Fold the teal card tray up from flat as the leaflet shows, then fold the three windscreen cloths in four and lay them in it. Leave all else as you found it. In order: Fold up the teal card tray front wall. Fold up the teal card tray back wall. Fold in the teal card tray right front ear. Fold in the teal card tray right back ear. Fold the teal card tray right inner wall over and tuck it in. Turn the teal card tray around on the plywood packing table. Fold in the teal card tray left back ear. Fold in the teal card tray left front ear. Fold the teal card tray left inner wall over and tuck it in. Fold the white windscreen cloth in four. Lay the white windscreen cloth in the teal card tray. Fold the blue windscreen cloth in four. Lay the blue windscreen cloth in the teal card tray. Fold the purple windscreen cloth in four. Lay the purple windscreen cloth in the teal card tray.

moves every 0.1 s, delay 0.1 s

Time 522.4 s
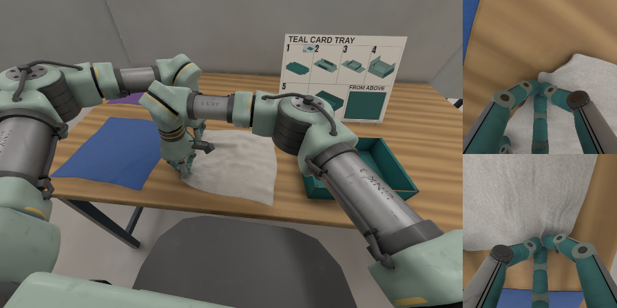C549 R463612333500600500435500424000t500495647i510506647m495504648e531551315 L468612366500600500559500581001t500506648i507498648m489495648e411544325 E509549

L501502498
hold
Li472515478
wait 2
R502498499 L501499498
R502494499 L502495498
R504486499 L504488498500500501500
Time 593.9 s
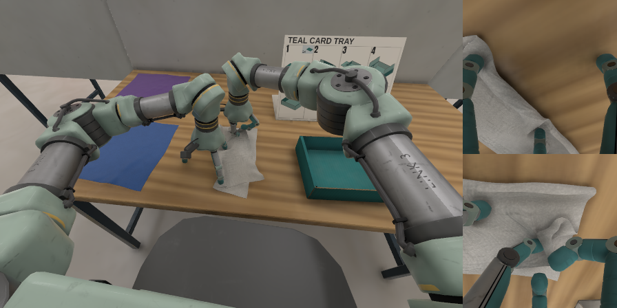C549 R504612377501599511545490589011t500498647i517509608m483509609e548541317 L482613343497600500400497505142t500582646i571459647m428459647e416564326 E509549

R501500509505508500500t500503499
R502500507504506500500
R502500506503505500500t500504498 Lm506503501
Rt500505498
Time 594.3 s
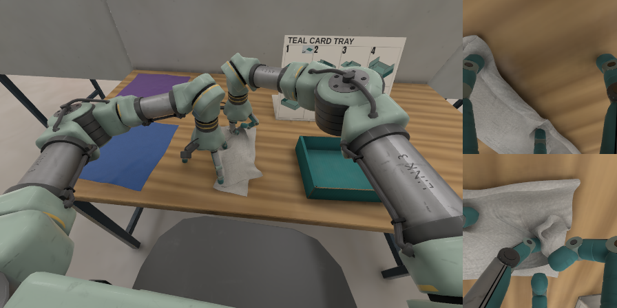C549 R504612379502599515552487584011t500497648i517509608m483509609e548541317 L482613343497600500400497505142t500582646i570459647m427459646e417564327 E509549

R502501503t500505497 Li496505503m507503502
Rt500505497
hold
hold
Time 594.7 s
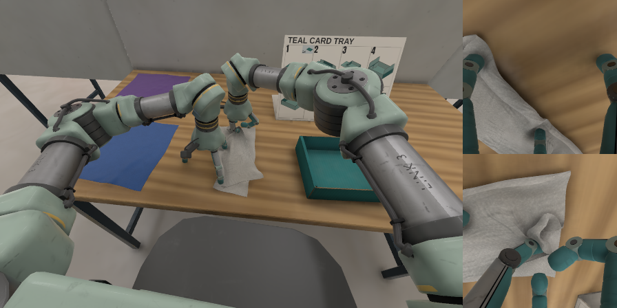C549 R505612381502599516554486583011t500502646i517509608m483509609e547542317 L482613343497600499400497505142t500582646i571460647m429460646e416564327 E509549

Li496504502m505502502
hold
Rt500500501 Lm505501502
Rt500499501
R502498498
Rt500499500 Lm504501503
Rt500499500
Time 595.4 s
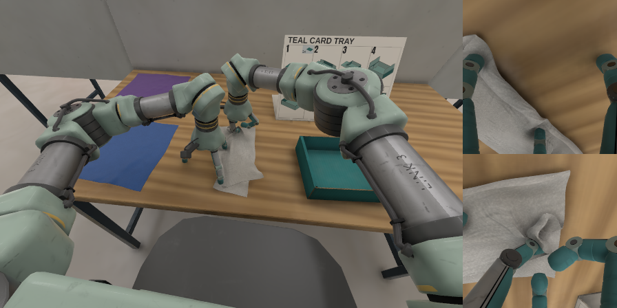C549 R505612380502599516554485583011t500502646i517509608m483509609e548541317 L482613343497600500400497505142t500582646i571459647m430459646e416564326 E509549

Rt500499500
hold
Rt500499501 Li497504501m504501501
hold
R501498498500501501500 L500504498
R502495497500503502500 L500501498m503501501
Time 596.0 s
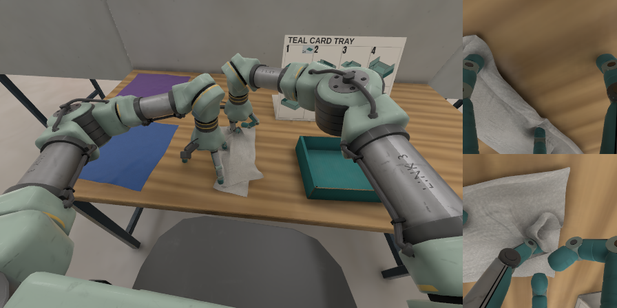C549 R505612380502599516554485583010t500500647i517509608m483509609e548541317 L482613343497600500400497505142t500582646i571459646m430459647e416564326 E509549

R504490496501506505500 L500496498
R507484494502510508500t500500499 L500490498m503501501
R508480493502513511500 L500484498i497503502
R508478493503516513500e538497498 L501481498m502500500
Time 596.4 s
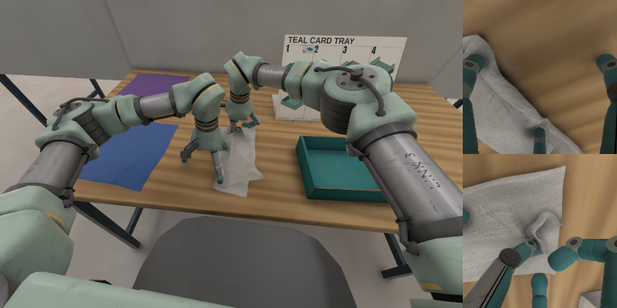C549 R506610380499599517560487579010t500500647i517509608m483509609e555539317 L482612343496600500400496505142t500582646i569462647m431460648e417562327 E509549

R506481494502517514500e534502498 L501482499i502498499m498499499
R504485496500518514500e527505498 L501487500500500501500i503497499m497499499
R502489498498518514500 L500492504500499501500m497499499
R499492500496519513500 L499496508500498501500
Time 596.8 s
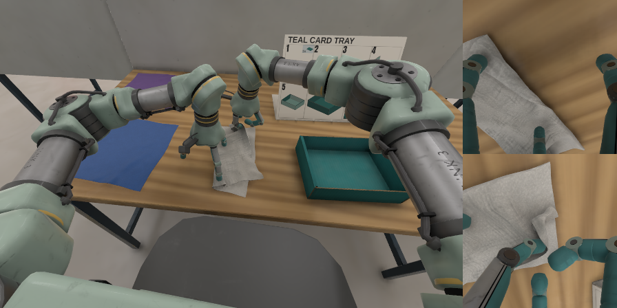C549 R507604378488597520574496567010t500500646i517509608m483509609e564538316 L482607343495600500400495506142t500582646i570460647m430459647e417559327 E509549

R497494501494519513500 L498498513
R494494502494519513500 L498499518500498501500
R493495503494518513500 L497499521499498501500
R491495503494518513500 L497499523499497501500
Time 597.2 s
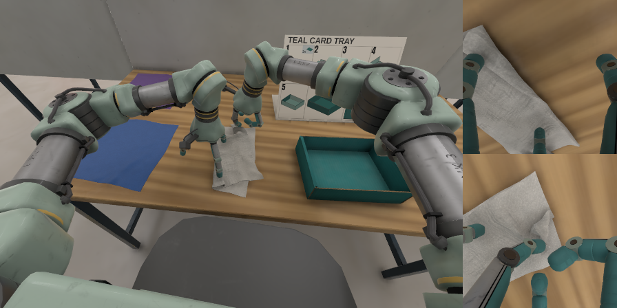C549 R505603379478596517585510552010t500500646i517509608m483509609e566541316 L481607347494600500400494504142t500582646i571459647m429459647e418558327 E509549

R490496504494518513500 L497498524
R488496504494519513500 L498498523500497500500
R487497504494519513500 L498498520
R487498504493519513500 L499499515500498501500
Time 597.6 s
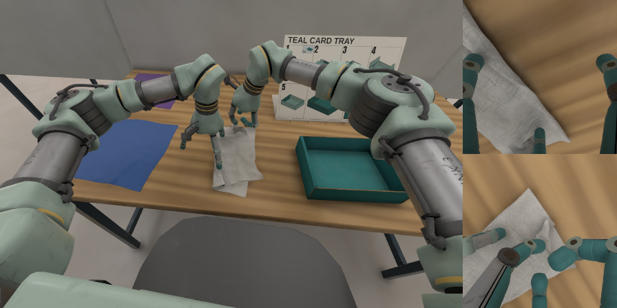C549 R502602380469594516591524534010t500500646i517509608m483509609e566544317 L480607354494600498400494501142t500582646i571459647m429459647e419556328 E509549

R485499504494517512500 L499500510500498501500
R483501504494514510500 L500503505
R481504504495511508500 L500507502
R481507504496508506500 L500512500
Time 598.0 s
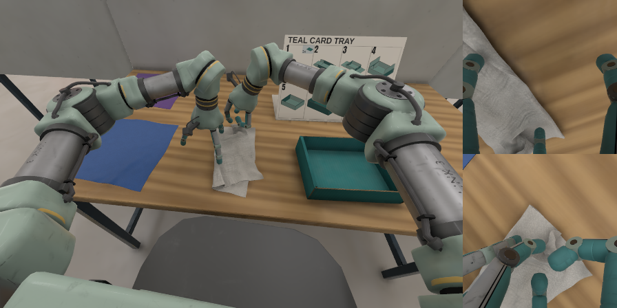C549 R497602382461591516592537515010t500500646i517509608m483509609e563547317 L479607357493600498400493499142t500582646i571459647m429459647e421556328 E509549

R484510504497506505500 L500515499
R489514502 L500517499
R494515500 L501515499
R498513499 L501511499
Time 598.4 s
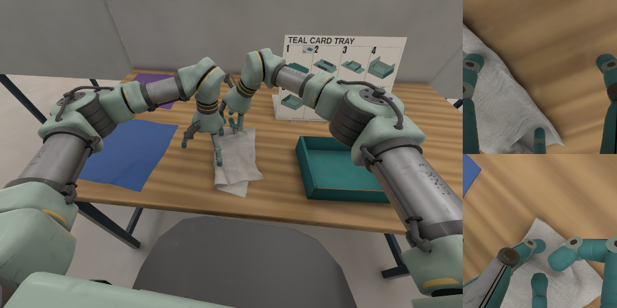C549 R492605384457589515590542508010t500500646i517509608m483509609e559551317 L479612358493600498400493499142t500582646i571459647m429459647e421560328 E509549

R499510499 L500508498
L500507498
Li500499499
R501500499
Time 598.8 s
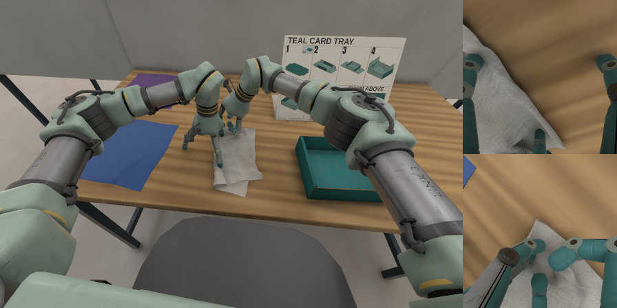C549 R491609384457589515590542508010t500500646i517509608m483509609e558553318 L479613358494600499400494499142t500582646i572459647m428459646e420561328 E509549

Li499499500m502501501
L500506498
hold
R501499499 Lm503501501
R501501500 Li498500501m503501502
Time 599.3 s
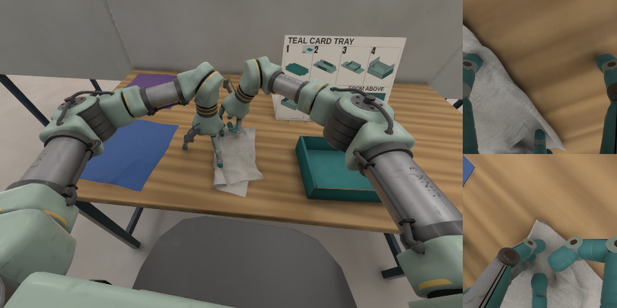C549 R492609384457589515590542508010t500500646i517509608m483509609e558553318 L480613358495600500400495499142t500582646i572459646m428459646e420561328 E509549

R502504500500501499500
R502508500 Li497500501m504501502
R502510500501501498500
R503509500501501497500
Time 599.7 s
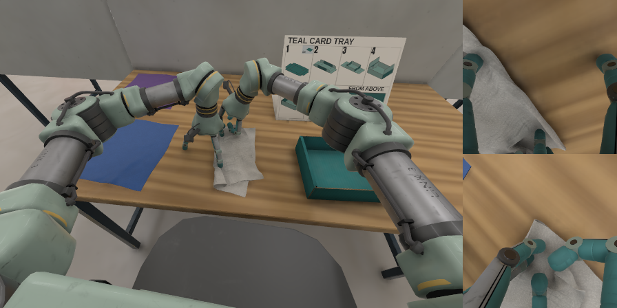C549 R492611384458589516591541507010t500500646i517509608m483509609e558554318 L480613358495600500400495499142t500582646i572459646m428459646e420561328 E509549

R504506500501501496500 Lm505502502
R505502500501501494500
R507500499501502493500 Li496499502
R508499498502502493500
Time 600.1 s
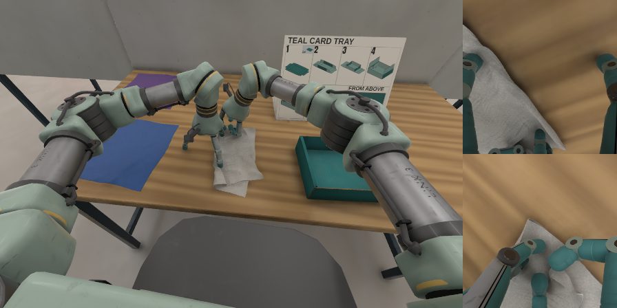C549 R493613385463591517593536507010t500500646i517509608m483509609e557553318 L480613358495600500400495499142t500582646i572459646m428459646e420561328 E509549

R510498497502502493500 Lm505502502
R511498498502502493500 Lm506502502
R512499497501503493500
R512499498501503492500 Li495500501
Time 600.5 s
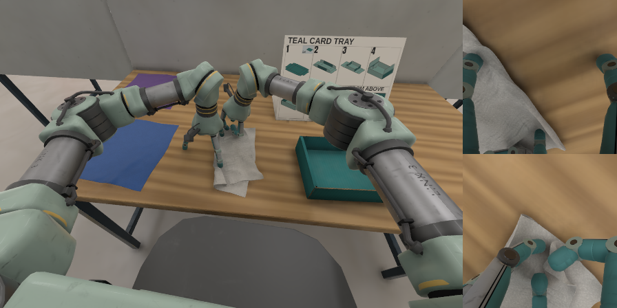C549 R496612385470593520595529505010t500500646i517509608m483509609e558551318 L480613358495600499400495499142t500582646i572459647m428458646e420561328 E509549

R512499497501503492500
R512498498501502493500
R511499498500502494500 Li495500502m507503503
R511499498499502494500
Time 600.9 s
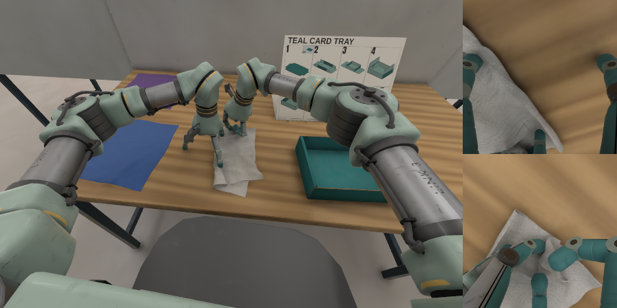C549 R500613384478595521598522503010t500500646i517509608m483509609e558549318 L480613358495600500400495499142t500582646i572459646m428458646e420561328 E509549

R510499498499502494500 Li494500502
R510499498499502494500 Li494500502m508503504
R511499498499502495500t500501500
R511499498499502495500
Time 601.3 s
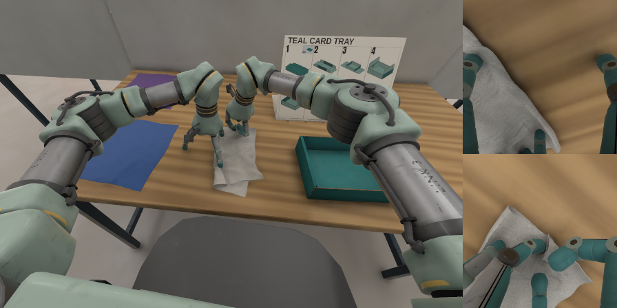C549 R503613384484597521599516501010t500500646i517509608m483509609e557547318 L480613358495600500400495499142t500582646i572459646m428459646e420561328 E509549

R511499498499502495500 Li494500502
R511499498499502495500 Lm509503503
R510499498499502495500
R510499499499502495500
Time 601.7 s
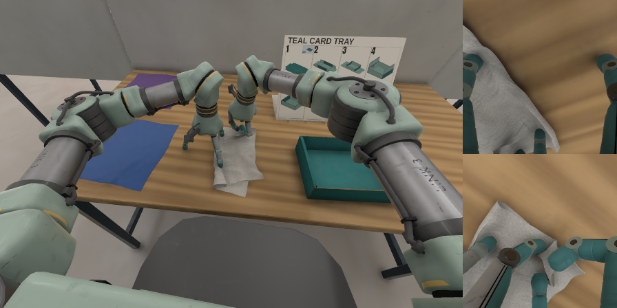C549 R506613384489597520599511499010t500500647i517509608m483509609e557546318 L480613359495600500400495499142t500582646i572459646m428458646e420561328 E509549

R510499499499502495500
R511499498499502495500t500501500
R511499498499502495500 Li493501503m509504504
R512500498499501496500t500502499 Lm509505504
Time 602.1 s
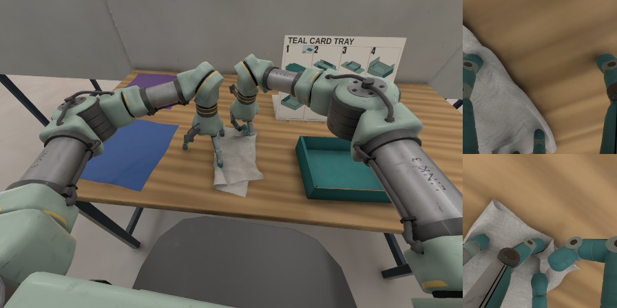C549 R508612383495598519600506497011t500498648i517509608m483509609e556544318 L480613358495600500400495499142t500582646i572459646m428457646e420561328 E509549

R512500499499501497500
R512500499499500498500t500502499 Lm509506504
R511500499499500498500t500502499 Lm510506504
R511500499499500498500 Lm510506504
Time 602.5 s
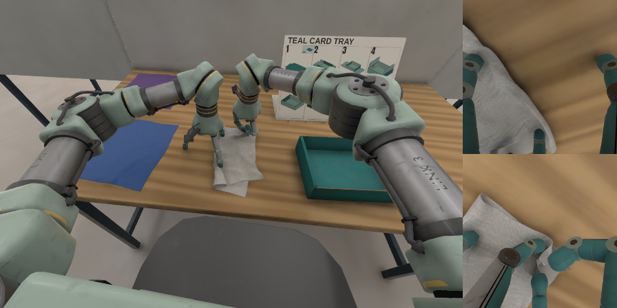C549 R512612383498598518600503496010t500500647i517509608m483509609e557544318 L480613358495600499400495499142t500582646i571459647m428458646e420561328 E509549

R510500498499500498500 Li493501502
R511499498499500498500 Lm510507504
R511499498499500498500
R511499499499500498500
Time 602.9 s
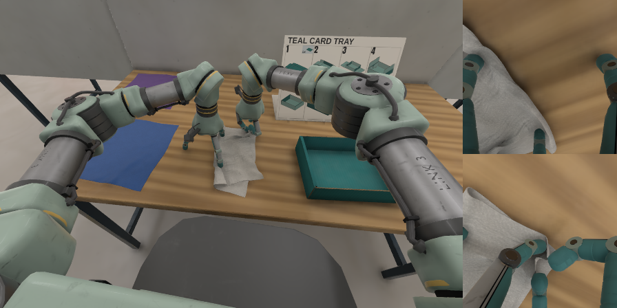C549 R515613383500599517600501496010t500501646i517509608m483509609e558543318 L480613358495600500400495500142t500582646i571459647m428458646e420561328 E509549

R511500499499501498500
R511499499499501498500t500500499
R511499499t500499500 Lm511507504
R512499499500500499500
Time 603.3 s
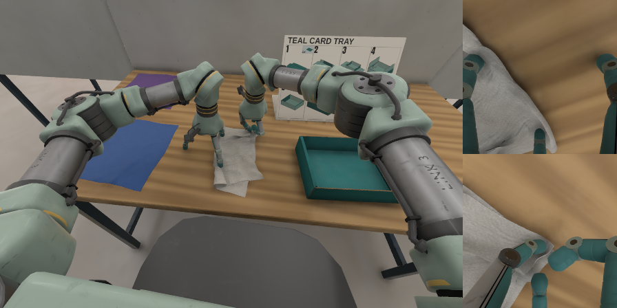C549 R518613383502599516600499495010t500501646i517509608m483509609e559543318 L480613358495600500400495500142t500582646i571459647m428459646e420561328 E509549

R511499498
R511499498
R511500498
R511500499501500500500
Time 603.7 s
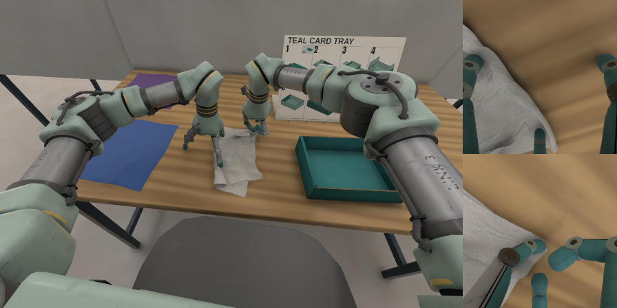C549 R521613383502599516600499495010t500500646i517509608m483509609e561543317 L480613358495600500400495500142t500582646i571459647m429459646e420561328 E509549

R511500499
R510499499
R509497498
R508495497
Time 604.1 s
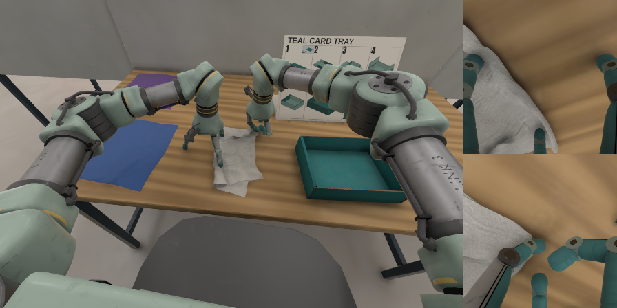C549 R524613383502599517600499495010t500500646i517509608m483509609e564542317 L480613358495600500400495500142t500582646i571459647m429459646e420561328 E509549

R507490497
R506484495
R505479494 Li494500501
R505476493
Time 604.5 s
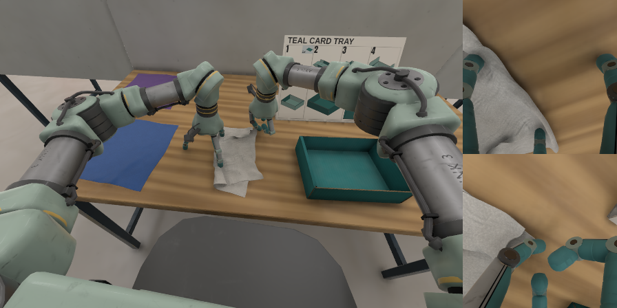C549 R526609382502599517600499495010t500500646i517509608m483509609e567540316 L480613358495600500400495500142t500582646i571459647m429459646e420561328 E509549

R506476490499502500500 Lm510506505
R506477486498503501500 Li495501502
R506477480497504501500
R507478475497504501500 Li496501502
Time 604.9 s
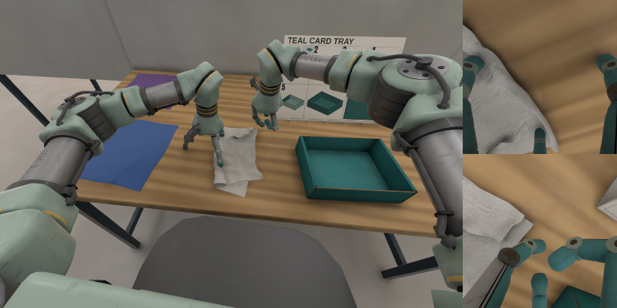C549 R528602379502599516600499493010t500500646i517509608m483509609e571534315 L480613358495600500400495499142t500582646i570459646m429459647e419561328 E509549

R507478470496504501500 Li496501502
R507479466496504501500 Lm510506503
R506482468496504501500 Li497501502
R505486473
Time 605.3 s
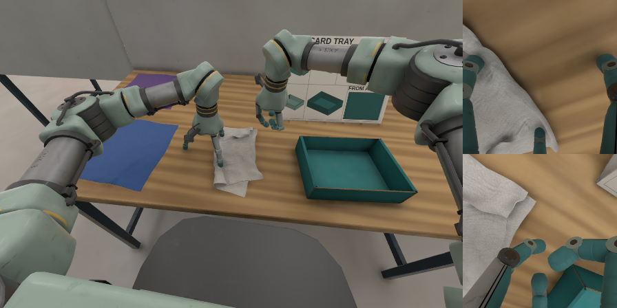C549 R530596370502599512599500489010t500500646i517509608m483509609e578529313 L480613359495600500400495499142t500582646i570459647m430459647e420561328 E509549

R503490481498502501500
R502494488
hold
R501498497500501500500
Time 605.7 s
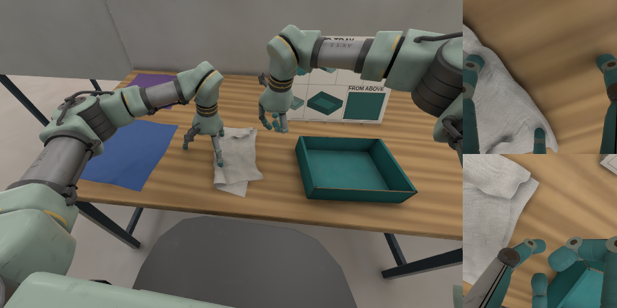C549 R530594365501599511599500487010t500500646i517509608m483509609e581527311 L480613359495600500400495499142t500582646i570459647m430459647e420561328 E509549

R500499499 Li497501501m509506503
hold
Lm508505503
Rt500496502i501501504m499501504
Rt500476508i508505521m492505521 Lm508505504
